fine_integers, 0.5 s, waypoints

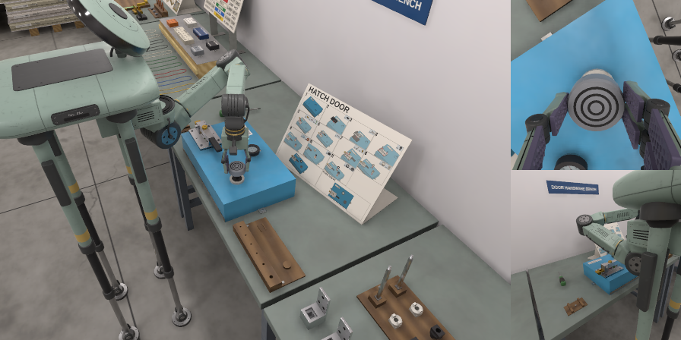R 412 -252 156, 0 0 -100, -87 50 0, 58. Base. Camera 18 -1183 1042, 33 67 -67, 89 -45 0
41179,-25222,15580,-15723,27156,-53,5754,0,0,0

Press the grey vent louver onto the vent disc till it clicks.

41065,-25090,14845,-15744,27149,-70,4928,5,-9,0
